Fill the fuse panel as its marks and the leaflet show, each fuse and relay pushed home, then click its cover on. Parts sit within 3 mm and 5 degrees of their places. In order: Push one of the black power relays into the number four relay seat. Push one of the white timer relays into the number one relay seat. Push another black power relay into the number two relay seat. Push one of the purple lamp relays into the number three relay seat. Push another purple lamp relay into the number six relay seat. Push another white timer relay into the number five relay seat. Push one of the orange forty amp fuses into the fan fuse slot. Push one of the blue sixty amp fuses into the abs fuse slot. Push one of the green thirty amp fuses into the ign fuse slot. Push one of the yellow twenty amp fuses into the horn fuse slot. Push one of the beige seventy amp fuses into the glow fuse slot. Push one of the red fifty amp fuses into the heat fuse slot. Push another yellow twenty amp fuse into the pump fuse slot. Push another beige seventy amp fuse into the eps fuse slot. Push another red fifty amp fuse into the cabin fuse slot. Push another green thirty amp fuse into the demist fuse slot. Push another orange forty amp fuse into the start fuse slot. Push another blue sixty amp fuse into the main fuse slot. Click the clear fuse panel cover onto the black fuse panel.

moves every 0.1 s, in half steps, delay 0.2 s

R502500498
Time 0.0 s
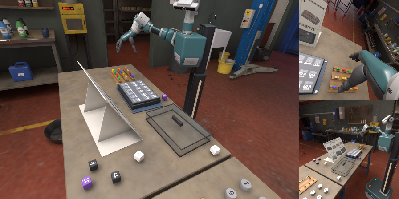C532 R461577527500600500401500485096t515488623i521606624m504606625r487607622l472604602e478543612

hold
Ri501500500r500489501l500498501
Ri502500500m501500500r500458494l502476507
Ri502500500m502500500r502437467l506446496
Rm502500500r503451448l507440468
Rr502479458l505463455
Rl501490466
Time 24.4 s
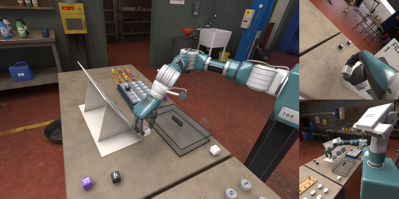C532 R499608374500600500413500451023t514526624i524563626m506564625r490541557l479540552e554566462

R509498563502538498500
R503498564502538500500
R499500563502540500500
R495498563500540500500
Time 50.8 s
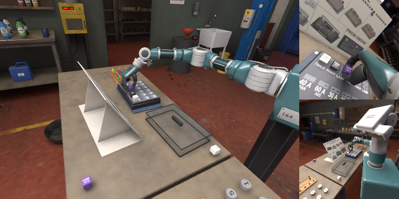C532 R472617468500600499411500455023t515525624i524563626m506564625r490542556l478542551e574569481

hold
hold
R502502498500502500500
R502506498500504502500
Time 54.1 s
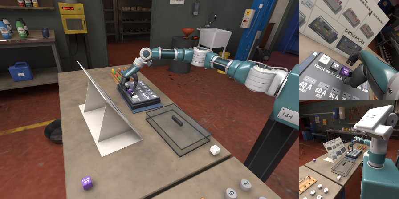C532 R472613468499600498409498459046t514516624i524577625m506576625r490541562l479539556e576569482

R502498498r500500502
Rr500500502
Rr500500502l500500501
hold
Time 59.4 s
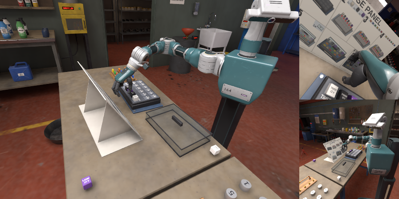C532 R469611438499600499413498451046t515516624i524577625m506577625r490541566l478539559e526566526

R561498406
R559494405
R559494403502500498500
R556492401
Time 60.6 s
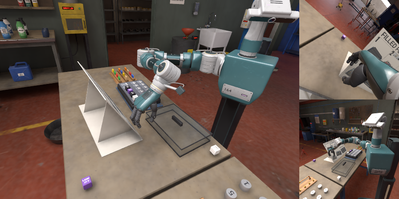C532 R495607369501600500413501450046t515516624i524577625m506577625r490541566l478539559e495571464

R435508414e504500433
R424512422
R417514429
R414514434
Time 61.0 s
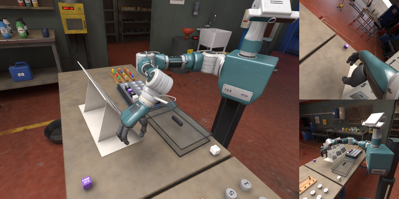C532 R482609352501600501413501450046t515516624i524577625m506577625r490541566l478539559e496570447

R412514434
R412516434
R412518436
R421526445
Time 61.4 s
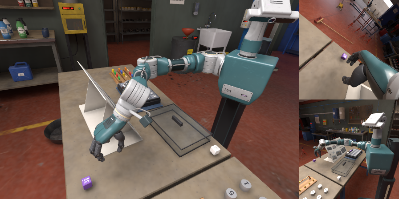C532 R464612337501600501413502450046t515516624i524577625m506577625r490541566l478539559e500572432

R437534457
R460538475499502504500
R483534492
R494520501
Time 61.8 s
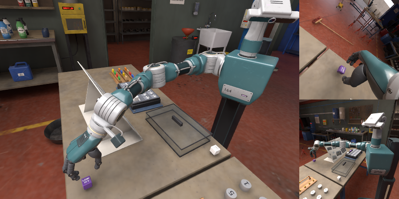C532 R450619327501600501413502450046t515516624i524577625m506577625r490541566l478539559e508574415

R499504504498500502500
hold
hold
R502500502
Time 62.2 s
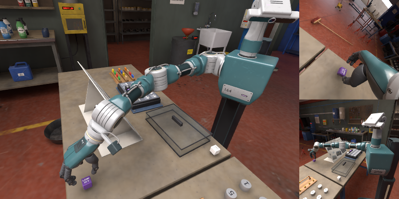C532 R449622327500600500413500450046t515516624i524577625m506577625r490541566l478539559e509575414

hold
R506508501t500505500i500496500m500495500
R510524501e504510497
R508536501i500495500m500495500e506514497
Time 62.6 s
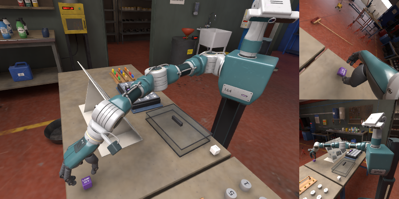C532 R449623327500600500413500450044t515517624i524577625m506576625r490541566l478539559e509576414

R506536501t500504500i500496500m500495500e505514493
R504526501i500496500m500495500
Rt500503500i500496500m500495500
R504500501500498500500t500504500i500496500m500495500
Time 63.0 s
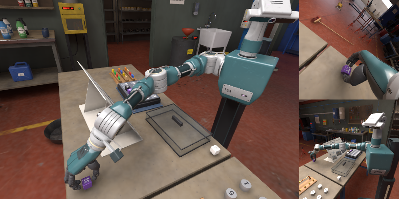C532 R450630327500600500413500451032t515523624i524571625m506569625r490541566l478539559e509578414

Ri500496500m500495500
Rt499501500i500496500m501500500
Rt499499500i500496500m500501500
Ri500498500
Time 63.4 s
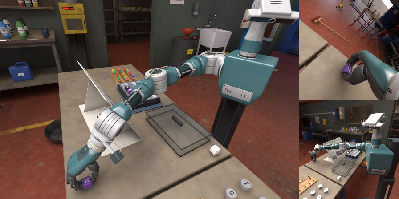C532 R450630327500600500414500450026t515524625i524565625m506565626r490541566l478539559e509578414

Rt501507499m500496499
R504490501t502513497i499497499m500493498r500500497l501500498
R504472501t502517496i499495498m500492497
R502448502t501515496i499494498r500500497l501501497
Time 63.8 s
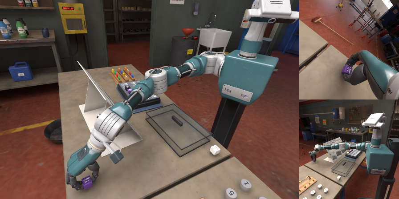C532 R450630327500600500414500450024t515525624i524565625m506565625r490541565l479539559e509578414

R502424502i499493498m500492497r500500497
R516414510500494500500l500500498
R538418525500484500500m499492497r500500497l500500498
R559440544500474500500
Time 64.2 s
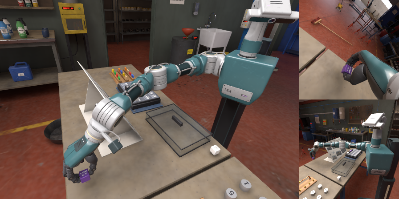C532 R451616327500600500414500448023t516526624i524565625m507565625r490541561l479540556e507572417

R575470556500466500500r500500497l500501498e457496597
R584492561500462500500
R588498562502460498500r500501498l500501498
R588500562502460498500
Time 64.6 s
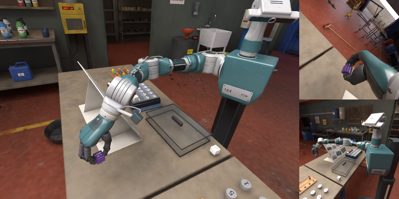C532 R465608338499600499428499430023t516526624i524565625m506564625r490541558l479541553e498571437

R588500560500460498500
R586500564502460498500r499501499l500501499
R581498569502460498500e496498581
R572500579502460498500
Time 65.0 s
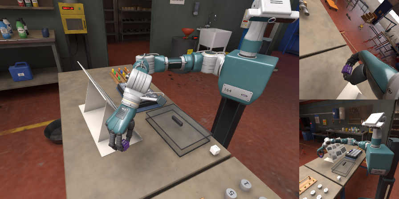C532 R483607352499600500452499412023t516526624i524565625m506564625r490542557l478541552e495573455

R562500590502460498500
R545498599499462496500
R526500607500466498500
R506500612500472498500
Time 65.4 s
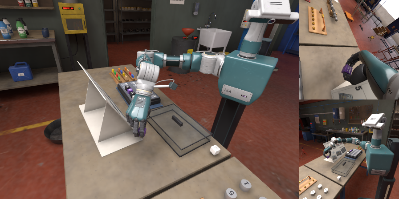C532 R495607370499600500479500402023t516526624i524565625m506564625r490542556l478542551e497573476

R490500613502476498500
R477500608502480498500
R469500608502482498500
R465500606500484498500
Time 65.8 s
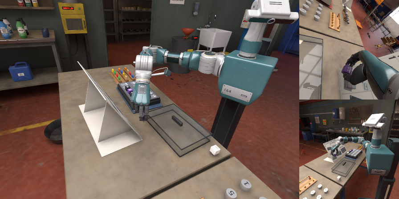C532 R494608395499600500497500400023t516526624i524565625m506564625r490542556l478542551e504571499

R463500606500486500500
R463500606500486500500
R463500606502486500500
R463500606502486500500
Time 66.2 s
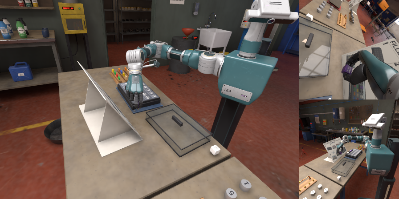C532 R485608418500600499508499400023t516526624i524565625m506564625r490542556l478542551e515568515

R465500606502484500500
R465500606500484500500
R465498606500486500500
R463498606502486500500
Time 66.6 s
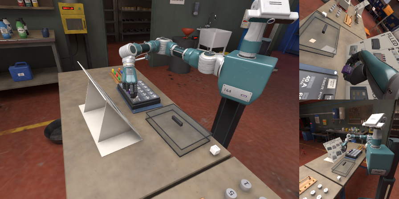C532 R477608441500600499520500402023t516526624i524565625m506564625r490542556l478542551e524565524

R463500604502484500500t500514497r500501499
R465500604502484500500
R465500606502486500500
R463500604500486500500
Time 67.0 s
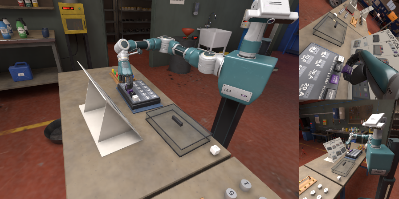C532 R469608465500600500530500405023t515526624i524565625m506564625r490543556l478542551e528564527

R463500604502484502500
R466504598502486502500
R470510587502488500500
R477518566502490500500
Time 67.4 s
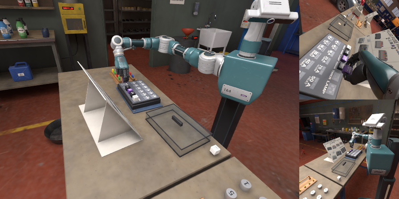C532 R461609487500600499540499408023t515526624i524565625m506564625r490543556l478542551e526564526

R487528536
R496526515
R501512504502498500500
hold
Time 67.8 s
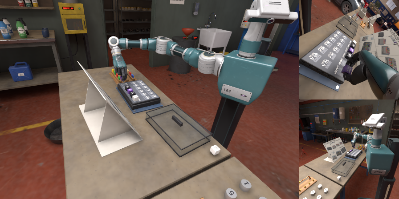C532 R457614497500600499544499410023t515526624i524565625m506564625r490543556l478542551e523565523

R504498497502500502500
R504498497
hold
R502502498498500500500e495488495
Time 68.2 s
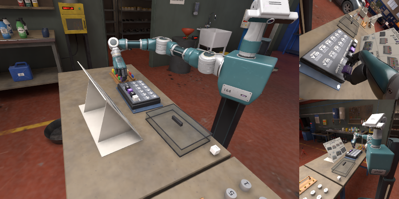C532 R457614497500600500545500411023t515526624i524565625m506564625r490543556l478542551e523565523

R504510497498498500500
R508516497498498500500
R508516497498498502500
R506512497
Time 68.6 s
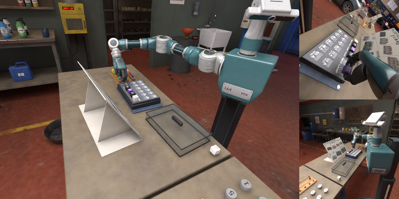C532 R458616497500600499546499411023t515526624i524565625m506564625r490543556l478542551e523563523

R506508497
R504508497
R502508500
R502506500
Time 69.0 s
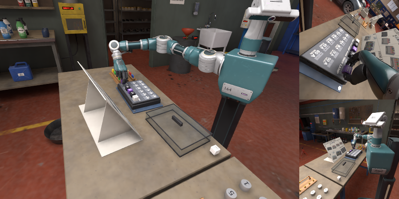C532 R458619497499600499546499411023t515526624i524565625m506564625r490543556l478542551e524563524

hold
hold
R502508500t501518495i499492498m500491497
R502514500t502528490i498487496m500486494r500500501
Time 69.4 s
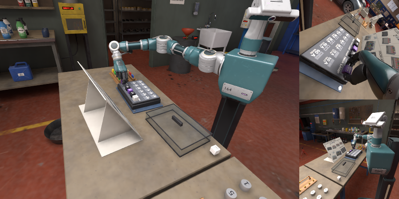C532 R458619497499600499546499411023t515526624i524565625m506564625r490543556l478542551e524563524

R504522497t503533487i498485495m499484493
R502528498t503533487i498484495m499483493
R502524500r500500499
Rt504533487
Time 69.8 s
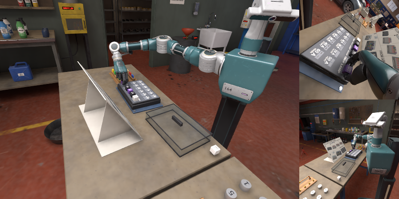C532 R458622497498600498546499411022t515527624i524564625m506564625r490543557l478542551e523563523

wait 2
R502508500t502518495i499492498m500491497
R502502500t500499500i500499500m500499500
R504502499i500501500m500501500
R504502499t499499500i500501500m500501500
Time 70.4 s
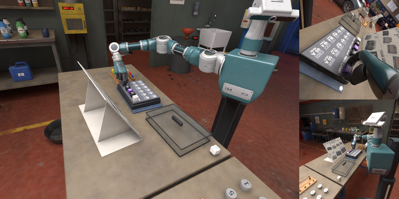C532 R458621497499600498546499411023t515526624i524564625m506564625r490543556l478542551e523563523

Rt500499500i500502500m500502500
R504496497t500498500i500502500m500502500
R504482497t500492500i500509500m500509500r500500503l501498502
R505466495500498500500t500492500i500510500m500510500r500499503l500499503
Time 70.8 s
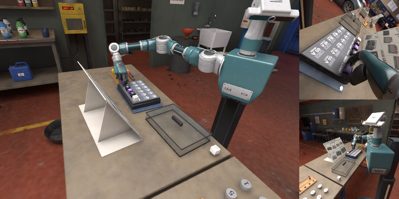C532 R458622497499600499546499411028t515524624i524567625m506567625r490543556l478542551e524563524

R521454479500492500500m500508500r500498507l501498506
R540454458500486500500t500498500r500499504l500499504
R558470437500480500500r500500504
R569488421500474498500r500500502l500500502
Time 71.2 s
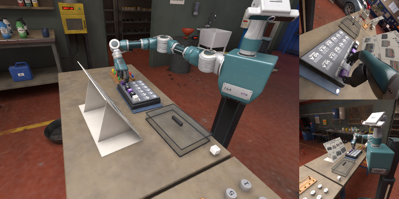C532 R462613492499600499551500414045t515516624i524577625m506577625r490541562l479540556e526562526

R575498414500472498500r500500502
R577500414498472498500r500500502
R577502416498472498500l501500501
R577502416500472498500r500499501
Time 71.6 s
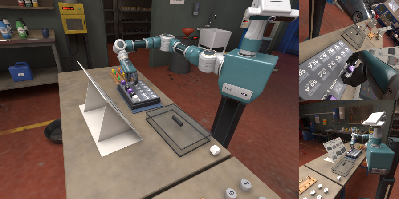C532 R477612475499600499567500426046t515516624i524577625m506577625r490541565l478540558e529561528

R577502414500472500500
R577500414498470500500l500500501
R577500416498470498500
R577502416500472498500
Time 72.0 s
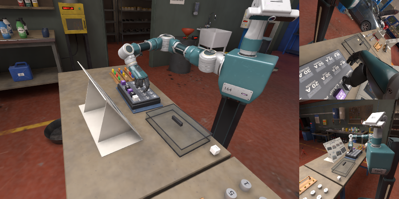C532 R493612456499600499582500442046t515516624i524577625m506577625r490540566l479539559e527561526

R577502416500472498500
R577502416500472498500
R575500416500472500500
R575500416498472500500
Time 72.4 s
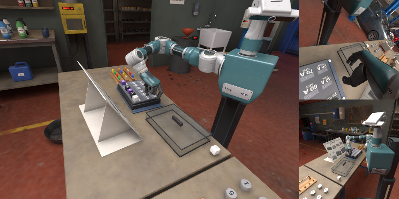C532 R511613436500600500593500464046t515516624i524577625m506577625r490540566l479539560e517565518

R577500416498472500500
R577502416500472498500e445526411
R575502416500472500500e449524398
R575500418500472500500e456522389
